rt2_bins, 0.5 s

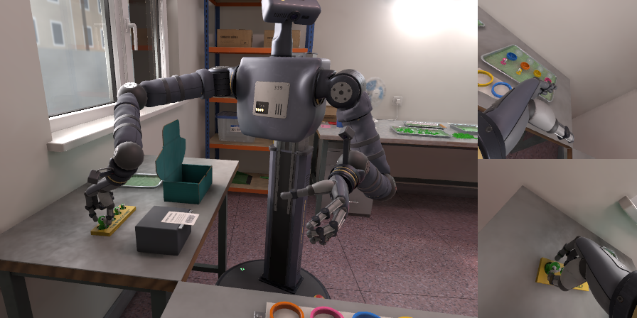R 583 -292 37, 0 1 -100, 15 -99 -1, 19, tips 15 23 124, 16 70 126, 7 43 70, -10 41 60, -21 39 55. L 530 256 191, 68 -68 -25, -68 -72 11, 96, tips 15 12 123, 21 -106 124, 4 -106 125, -13 -107 122, -28 -104 102. Base. Camera 1069 425 467, -83 -47 -30, -50 87 2

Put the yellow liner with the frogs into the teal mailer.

0 125 130 161 137 127 117 205 128 128 128 128 128 128 128 128 129 128 127 129 129 128 129 128 128 128 128 128 128 0 128 128 128 128 128 128 128 128 128 128 128 128 128 128 128 128 128 128
